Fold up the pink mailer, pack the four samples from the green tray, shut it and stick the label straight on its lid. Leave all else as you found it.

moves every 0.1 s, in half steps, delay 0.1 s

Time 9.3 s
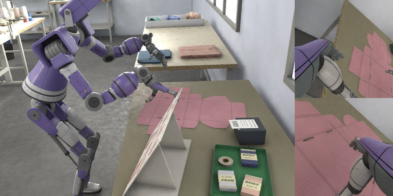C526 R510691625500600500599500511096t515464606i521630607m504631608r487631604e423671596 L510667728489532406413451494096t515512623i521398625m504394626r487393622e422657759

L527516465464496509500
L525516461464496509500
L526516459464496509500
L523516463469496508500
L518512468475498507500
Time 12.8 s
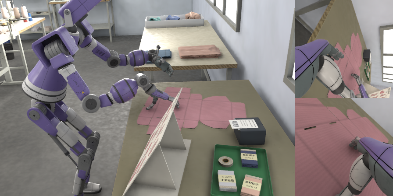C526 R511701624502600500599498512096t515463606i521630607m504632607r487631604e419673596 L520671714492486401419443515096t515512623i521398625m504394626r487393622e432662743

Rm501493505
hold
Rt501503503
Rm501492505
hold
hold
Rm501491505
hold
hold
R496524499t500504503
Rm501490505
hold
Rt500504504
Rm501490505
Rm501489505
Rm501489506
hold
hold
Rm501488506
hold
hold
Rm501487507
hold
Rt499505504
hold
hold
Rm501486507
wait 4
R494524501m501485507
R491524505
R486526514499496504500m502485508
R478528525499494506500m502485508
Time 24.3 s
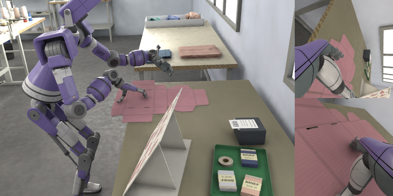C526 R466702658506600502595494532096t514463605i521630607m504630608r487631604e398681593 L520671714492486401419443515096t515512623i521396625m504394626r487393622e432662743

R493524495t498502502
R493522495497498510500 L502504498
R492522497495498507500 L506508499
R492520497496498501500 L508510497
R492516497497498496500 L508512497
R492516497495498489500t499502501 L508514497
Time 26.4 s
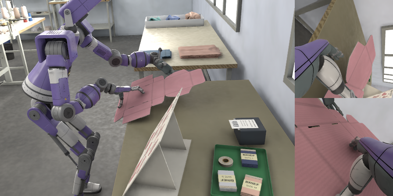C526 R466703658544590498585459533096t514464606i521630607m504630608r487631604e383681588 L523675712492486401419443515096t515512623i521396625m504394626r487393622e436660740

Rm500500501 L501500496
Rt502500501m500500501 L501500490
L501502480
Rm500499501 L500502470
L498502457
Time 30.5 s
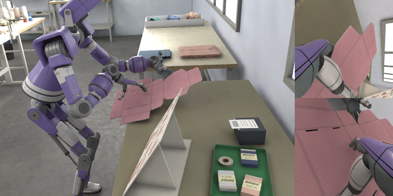C526 R468694656517598489584491553096t515464606i521629607m504629609r487631604e405677589 L522675690492486401419443515096t515512623i521398625m504394626r487393622e431668731

R511498493484472482500 Li500504501
R511498493485472480500 Li500504501
R511498493486472482500 Li500504501
R511498493486472482500e509478463
R511498493487474480500e509476465
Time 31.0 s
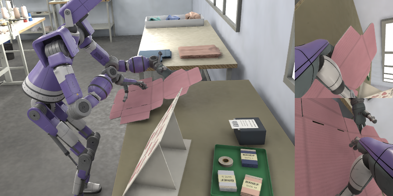C526 R472693654537592483566487574096t515464606i521629607m504630609r487631604e407673580 L522675690492486401419443515096t515512623i520404627m504394626r487393622e431668731

R511500491485474480500
R511500491484472482500
R511500491484472482500
R511498491486474482500 Li500499500
R511498491486474482500
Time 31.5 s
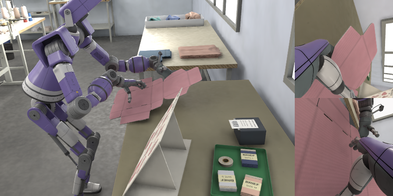C526 R476692652557580483543489590096t515464606i521629607m504630609r487631604e409667572 L522675690492486401419443515096t515512623i520405627m504394626r487393622e431668731

R511500491486472482500
R509502491486474482500 Li501498499
R509506491486476482500 Li501497499
R509514493488478484500 Li501498499
R507524495491484489500 Li500501501
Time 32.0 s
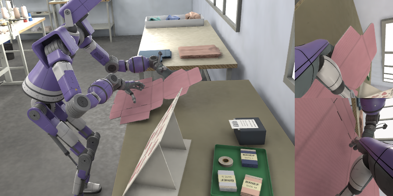C526 R479692650573567489519496598096t515464606i521629607m504631609r487631604e410661565 L522675690492486401419443515096t515512623i521402626m504394626r487393622e431668731

R504532497497492496500
R502538498498496498500
R500534500 Li500499499
R498530500 Li500498499
R498524498t502500500 Li500497499
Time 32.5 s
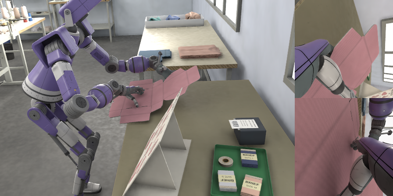C526 R480699650577564492513497599096t513464606i517630606m504630609r487631604e408661564 L522675690492486401419443515096t515512623i521402626m504394626r487393622e431668731

R498522498
Rt505500500
Rt507500501i506499501
R500514498t508500501i507499501
Rt509500501 Li501502500
Rt510500501i508499502
Rt511500501i509499502 Li501503501
Rt511500501 Li501505502
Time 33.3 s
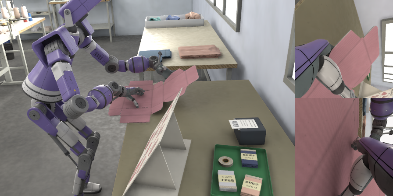C526 R480701650577564492513498599096t511463606i516630606m503631608r487631604e407662564 L522675690492485401419443515096t515512623i520399625m504394626r487393622e431668731

Rt512500501i510499502 Li501506502
Ri511499502 Li501504501
Rt512501501 L496498497502504500500
Rt512501501i512498502 L491496495504508499500i501501500
R498520498t512501501i513498502 L483492494508512497500
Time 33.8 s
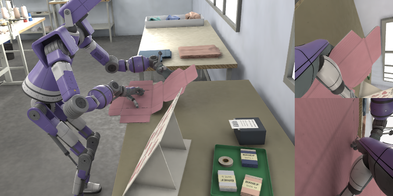C526 R480700650577564492513498599096t513463606i517630607m504631608r487631604e408662564 L521675690490486401420443516096t515512623i521401626m504394626r487393622e431668732

Rt513501501 L473488492512518498500i500502500
Ri514498502 L469486494515524496500
R496522497 L466484495515528492500i499504501
R496524497t513502501i514498502 L466486499514530486500i498506502
Ri515498501 L469488502513528482500i498507502
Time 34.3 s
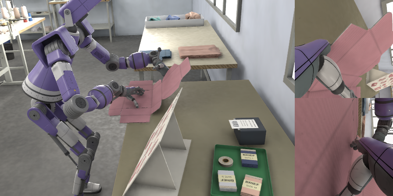C526 R481700650577563492513497599096t514463606i519630607m504631608r487631604e407662564 L513672689471499404420445525096t515512623i522399625m504394626r487393622e432666735

L471490502509526477500i498506501
Ri516498501 L469490504507524475500
R496524497 L469490502510524473500i499504500
Rt514503502 L470490500512526471500i499505501
R496524497i516498502 L472490500514526474500i499506502
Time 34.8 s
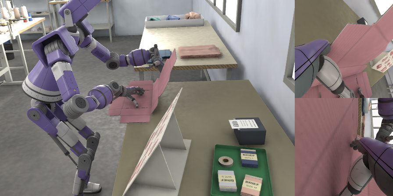C526 R481700650577563492513497599096t514463605i519630607m504631608r487631604e407662564 L504670691453516413416460538096t515512623i521401626m504394626r487393622e432664738

Ri517497502 L472490500514526474500i498507502
Ri517498501 L470490498516524474500i498506501
Rt513503501i517497501 L467492502516522474500i499504500
L465496503518520474500i500501500
L466498501518518474500
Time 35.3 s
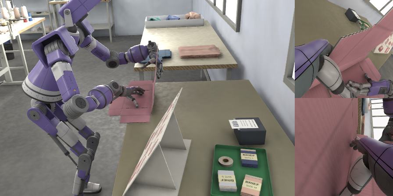C526 R481700650577563492513496599096t514463606i521630606m504631608r487631604e407662564 L495668692444540428417475551096t515512623i520403626m504394626r487393622e431662742

L464500499518518472500i500503501
Rt512502501 L462502499518516472500i500503501
L462506501518516472500
Rt511502500 L464508501518516472500i501502500
Rt510502500i516497502 L462510499520516474500i500502500
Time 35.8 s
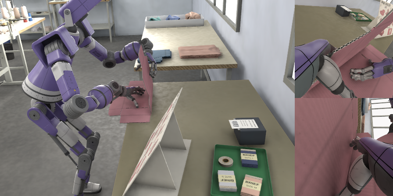C526 R481700650577563492513496599096t515463606i521630606m504631608r487631604e407662564 L485669693448565444420488559096t515512623i521401626m504394626r487393622e425664747

L460514497522516475500t501500500
L462516495522516473500i499503501
Rt510501500 L466516495522516473500
Ri516496502 L468520496522516473500
L472522498522514475500
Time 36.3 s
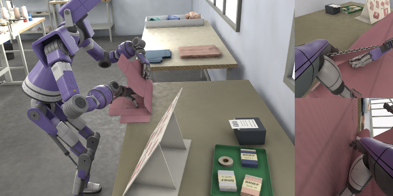C526 R481700650577563493513496599096t514464606i521630606m504631608r487631604e407662564 L476674694461584463427496568096t515512623i521403626m504394626r487393622e417665752

Rt510501500i516496503 L476522499519512476500
L482522500515510480500i500500499
L488518498510508487500
Rt509500500 L494512499507504493500i500499500
Lt501498500i500503501
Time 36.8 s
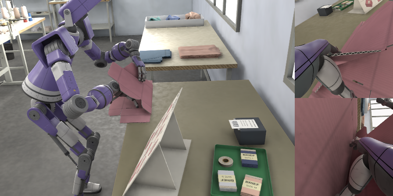C526 R481700650577563493513496599096t514464605i521630607m504631608r487631604e407662564 L471679695475594477433501575096t515512623i521401625m504394626r487393622e410665756

Lt501497500
Lt501496500i500502500
Lt500497501
Lt500498501
hold
Ri516496501 Li500503501
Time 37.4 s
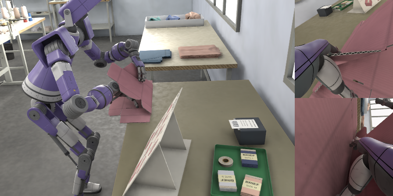C526 R481700650577563493513495599096t513463605i521630607m504631608r487631604e407662564 L471679695476594477434501575095t516508624i521402626m504394626r487393622e409666756

Rt509501500
Li500504501
Lt500501499
Li500504501
Li500504501
Lt500499501
Ri516496503 Lt500499501i500505501
hold
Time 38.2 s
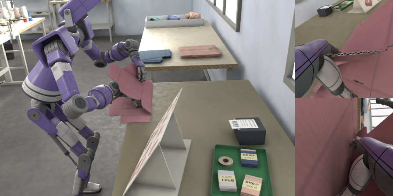C526 R481700650577564493513496599096t513463605i521630606m504631608r487631604e407662564 L471679695476594477433501575095t515508623i521402626m504394626r487393622e409666756

Li500505501
Lt501500499
Lt501501499
Rt509500500
Lt500501500
Lt499503500i500505502m500501500r500501500
L504504501501500506500t499507499i500501500m500505500r500505500
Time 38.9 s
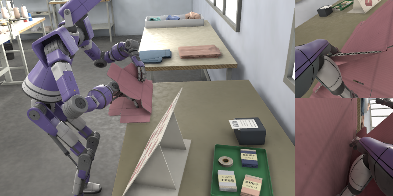C526 R481700650577564493513495599096t513463605i521630607m504631608r487631604e407662564 L471679695476594477433501575095t516508623i521403626m504394626r487393622e409666756

R500524498 L510500503499498508500i500499499
R503524496 L517492506494494513500m500504500r500504500
R506526497 L527486510489492521500t500498501i500499500m500499500r500505500
R510526497494502503500 L535482509486490526500t500483504i500507502m500503500r500505500
R513526496494504503500 L539478509484488528500t500476504i500513502m500506500
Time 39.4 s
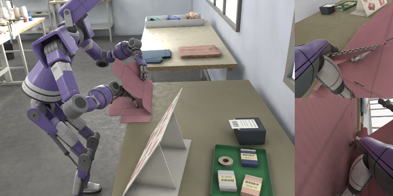C526 R481700650577564494512495599096t514463605i522630607m504631608r487631604e407662564 L474676696467590470431498572096t515514622i521400625m504398626r488400622e413665755

R513526496 L541480508482486528500t500487503i499510502m500504501
R511526495i513494504 L542482506482484528500i500506500m500504500r500501500
Rt508501500i511493505 L542486502482484530500t500504500i500502499m500503500
Ri511492505 L542490500482486530500
Ri510491506 L544492502482486530500t500507498i500491498m500497499r500498500
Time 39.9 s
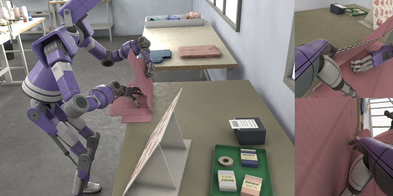C526 R482700650576564493513495599096t514463605i525633605m504631608r487631604e409662565 L483670696450572451423490563076t515499626i521410626m504405626r488403622e422663751

Ri509491506 L544494504482484530500i500489498
R507528493i508490506 L531498506487490520500i500491499m500497500
L516502504495496509500i500498500
Ri507489507 L506502501
R507526493
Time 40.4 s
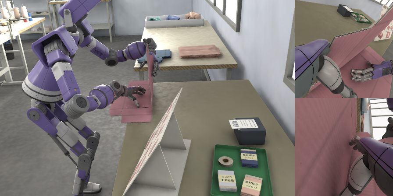C526 R482700650576564493513495599096t514463605i524633605m504631608r487631604e409662564 L490668697443556440421483558089t515505624i521400625m504402625r488401622e429661747

Ri507488508 Li500501500
R504502501500500500500i506488508
Ri506487509
Rt506501501
hold
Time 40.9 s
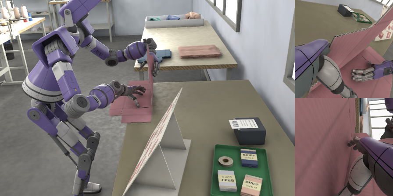C526 R483699651577564495512494599096t517462605i526628609m504631608r487631604e409661564 L491669696443556440421482558088t515505624i521401625m504402625r488401622e429661747

Rt503502501
R503518492496504501500i502492504 L509502505497498504500
R506534487492506503500t502502501i502493504 L522502517492496513500
R508542485490508503500t502502501i501493504 L534502535490494515500
Ri503492505 L537500553493498509500
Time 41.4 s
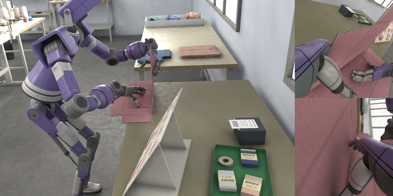C526 R483700650577564493513496599096t513463605i521630607m504631608r487631604e409662564 L493668699442551437420480557089t515505624i521401625m504401625r488401622e431660747

R506532489 L535502569498502502500
R505528491494504503500 L530506575501502494500
R505528491t510501501i509490507 L529514567501496490500
Rt511501501i509489507 L530526550499486490500
Ri510489507 L529536528497478492500
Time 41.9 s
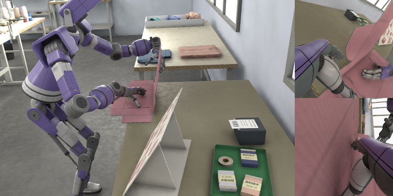C526 R483701650577564492514497599096t510463605i516631606m504631608r487631604e408662565 L501670716444551434419484556089t515505624i521401625m504402626r488401622e438651749

Rt512500501 L527546510495470491500
Rt513500501i511489508 L529550498495466493500
Rt513500500i512488508 L531546494495464493500
Rt514501500 L537542495495462491500
Ri513488508 L541534493495464491500
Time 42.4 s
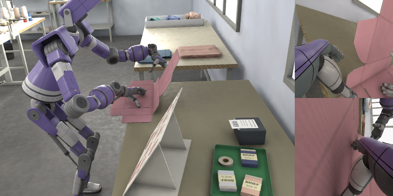C526 R483701650577564492514497599096t511463605i517631605m504631608r487631604e409662565 L509681717469551419405492531089t515505624i521401625m504402626r488401622e431658749

L543528494497466492500
Ri514487509 L543520494499470494500
Rt514500500i514487509 L537516495499474494500
Ri515487509 L527512496499482496500
Rt514500500i515486509 L516510498500490498500
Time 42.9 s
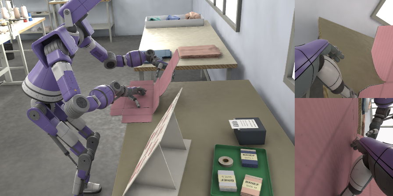C526 R483701650577564492513496599096t512463605i518631606m504631608r487631604e409662565 L520687716496550413400499504089t515505624i521401625m504402626r488401622e427665744

Ri516486508
Rt514501500 L504502499500498500500
hold
Ri516486508
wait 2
Ri516485508 L504504499
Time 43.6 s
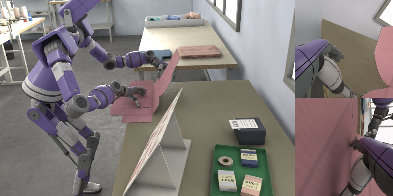C526 R483700650577564492514496599096t513463605i520630607m504631608r487631604e409662565 L522687716499550413400500501089t515505624i521401625m504402626r488401622e426666743

L506504499
hold
hold
hold
Ri516485508 L510506499500498500500t500501500i500499500m500498500r500498500
L517508496500496500500
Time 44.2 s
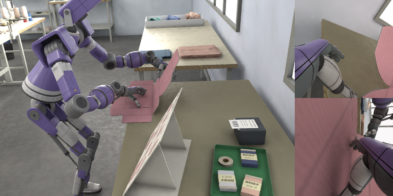C526 R483700650577564492514495599096t513463605i521630607m504631608r487631604e409662565 L522687715500550413400500501089t515505624i521401625m504402626r488401622e426666743

L516508486500496500500t500501500
L509508477500496502500
L494508471498498502500
Rt513501500 L478508471496498499500
Ri516484508 L461508477494500499500
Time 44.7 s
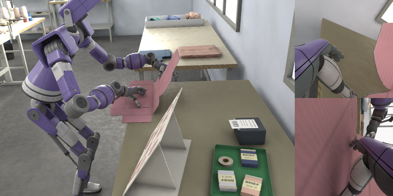C526 R483700650577564492514495599096t513463605i521630607m504631608r487631604e409662565 L523689710502549413400500498091t515506624i521400625m504400626r488399622e426667741

L450506485492502501500
L447504489490504501500
L448502485488504500500
L453498475486506500500t500502500
Rt512501501 L458492466484506500500t500503500
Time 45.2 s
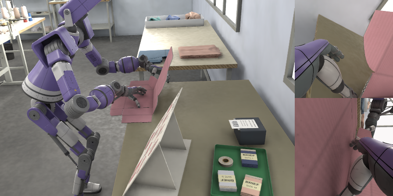C526 R483700650577564492514495599096t513463605i521630607m504631608r487631604e409662565 L509689706500541409400500499090t515505625i521400625m504400626r488399622e413674740

L470488456484506502500
L479488449486506502500
L491490444488506500500t502502499
L500496441490504501500t502501499
Ri515484509 L507498448
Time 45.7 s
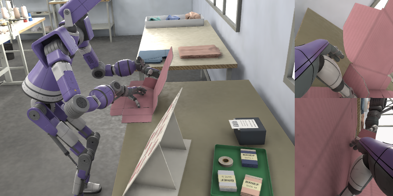C526 R483700650577564492514495599096t513463605i521630607m504631608r487631604e409662565 L502686693495529405400500505092t514507624i521400625m504400626r488399622e407678736

L510502455498500502500
Rt512501501 L509506465
L507506477
L506504489t502499501
Rt511502501 L505502495t502498501i501500501
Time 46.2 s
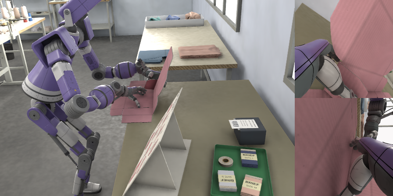C526 R483700650577564492514495599096t513463605i521630607m504631608r487631604e408662565 L504686684495527404400499505093t515508623i521400625m504400626r488399622e408679731

hold
hold
Lt501498501
Lt500498501i500499500m500504500r500505500
L501502496m500510500r500510500
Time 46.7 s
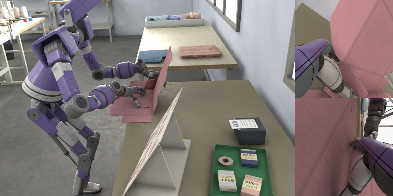C526 R483700650577564492514495599096t513463605i521630607m504631608r487631604e408662565 L504686684495527404400499505093t515508624i521400626m504400626r488400622e408679730

L497504494t499500500m500511500r500512500
L493506491t500501500i500499500m500512500r500512500
L491508491500500500500i500498500m500512500r500512500
L489510490m500512500r500512500
L489508490m500512500r500512500
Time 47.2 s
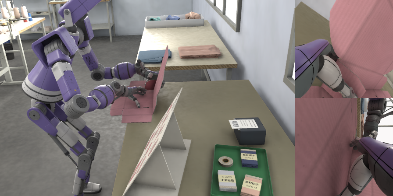C526 R483700650577564492514495599096t513463605i521630607m504631608r487631604e408662565 L502687682495527404400499505086t515508624i521397625m504417626r488418622e406680730

L493506491m500513500r500512500
Ri515483509 L497506494m500513500r500512500
Lm500513500r500512500
Rt510502501 Lt500495501i500505501m500501499r500499500
Lt500491502i499507502r500486500
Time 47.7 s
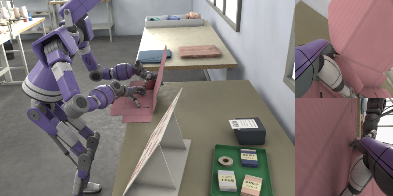C526 R483700650577564492514495599096t513463605i521630607m504631608r487631604e408662565 L500688681495527404400500505077t515508624i521396625m504435626r488436622e404680729

Lt500488502i500509502m500500499r500486500
Lt500493501i500505501m500501500
hold
Rt511502501
Lt500498500
hold
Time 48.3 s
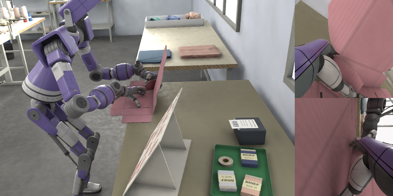C526 R483700650577564492514495599096t512463605i521630607m504631608r487631604e408662565 L500688681495527404400499505064t515499626i521405627m504434625r488422622e404680729

Lm500501499
Lr500501500
hold
Li500501500m500501500
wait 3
Lt500498500
Lt500497500m500502499
Lt500495501i500502500
Ri515482509 Lt500494500i500503500m500503499
Lt500494500i500503500
Lt500494500i500502500m500504499
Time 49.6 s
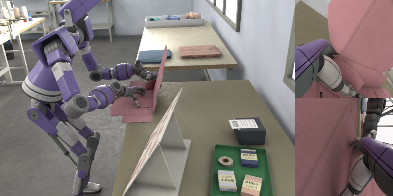C526 R483700650577564492514495599096t512463605i521630607m504631608r487631604e408662565 L500688681495527404400500505059t515496626i521408627m504434625r488423622e404680729

Lt500494500i500504500m500506499r500502500
Lt500493500i500505500m500507499
Lt501493500i500505500r500503500
Lt501492499i500505500m500508498r500503500
Rt512502502 Lt501491498i500506499m500509497r500504500
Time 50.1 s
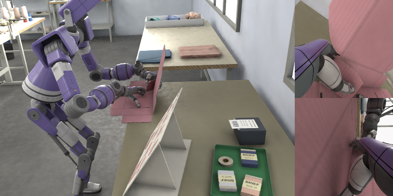C526 R483700650577564492514495599096t512463605i521630607m504631608r487631604e408662565 L500688681495527404400500505048t515488626i521414627m504437625r488425622e404680729

Lt500486497i500512498m501514496r500506500
Lt500485497i500513498m501518496r500511500
Lt500485497i500513498m501519496r500513500
Lt501486497i500511498m501518495r500512499
Lt501487496i500510498r500510499
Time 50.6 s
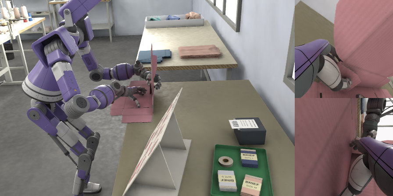C526 R483700650577564492514495599096t512463605i521630607m504631608r487631604e408662565 L500687681495527404400500505018t515473623i521430624m504449625r488437622e404680729

Lt502485496i500509499r500508500
Lt502482495i500507499m503512494r500506500
Lt502481495i500506499m503513493r500506500
Lt502480494i500506498m503514492r500505499
Lt502479493i500506498m502517490r501507497
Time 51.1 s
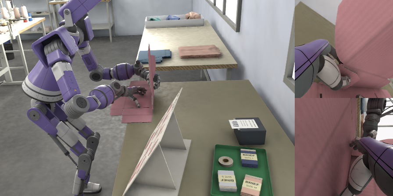C526 R483700650577564492514495599096t512463605i521630607m504631608r487631604e408662565 L500687681496527404400500505007t515469623i521443622m504451626r487448622e404680729

Lt502478492m501518489
Lt502477491i500503499
Rt511503502 Lt502475490i499503499m502519488
Li499504499m502520487
hold
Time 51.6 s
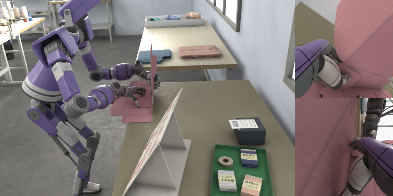C526 R483700650577564492514495599096t512463605i521630607m504631608r487631604e408662565 L500687681496527404400501505003t515468623i521448621m504450627r487450622e404680729

hold
L502502500500500500500
Ri515483509
hold
hold
L502502500500500500500t501476491m502521486
